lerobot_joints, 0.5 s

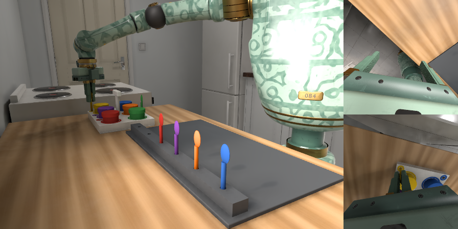R joints 80 90 -102 56 129 -80 -100, 285 -738 76, 1 0 -100, -100 9 -1, 7. L joints 77 52 -66 104 126 -127 93, 469 278 188, 0 0 -100, 0 -100 0, 110. Torso joints 369. Base. Camera 906 28 234, -82 -52 -24, -53 85 -2
{"right_j1.pos": 80.4, "right_j2.pos": 89.6, "right_j3.pos": -101.9, "right_j4.pos": 55.7, "right_j5.pos": 129.2, "right_j6.pos": -79.7, "right_j7.pos": -99.6, "right_grip.pos": 6, "left_j1.pos": 77.4, "left_j2.pos": 52.2, "left_j3.pos": -66.4, "left_j4.pos": 103.9, "left_j5.pos": 126.2, "left_j6.pos": -126.5, "left_j7.pos": 93.4, "left_grip.pos": 100, "t1.pos": 368.8, "forward.pos": 0.0, "left.pos": 0.0, "turn_left.pos": 0.0}

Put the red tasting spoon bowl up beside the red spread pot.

{"right_j1.pos": 79.7, "right_j2.pos": 89.2, "right_j3.pos": -102.3, "right_j4.pos": 55.7, "right_j5.pos": 128.9, "right_j6.pos": -78.3, "right_j7.pos": -100.1, "right_grip.pos": 15, "left_j1.pos": 77.4, "left_j2.pos": 52.2, "left_j3.pos": -66.4, "left_j4.pos": 103.9, "left_j5.pos": 126.2, "left_j6.pos": -126.5, "left_j7.pos": 93.4, "left_grip.pos": 100, "t1.pos": 368.8, "forward.pos": 0.1, "left.pos": 0.0, "turn_left.pos": 0.0}
